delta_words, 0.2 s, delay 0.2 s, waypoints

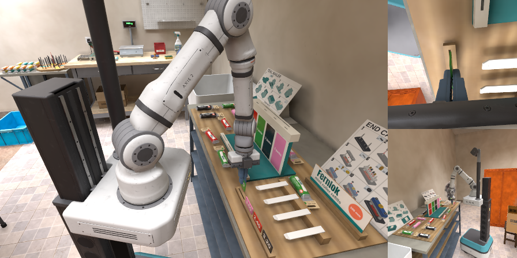R 189 596 613, 4 98 -20, 98 0 17, 2. Base. Camera 1491, 0 51 86, 100 1 0

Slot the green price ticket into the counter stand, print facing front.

R up 18 away 44 tipnear 1 ccw 1 close 2 B500500499
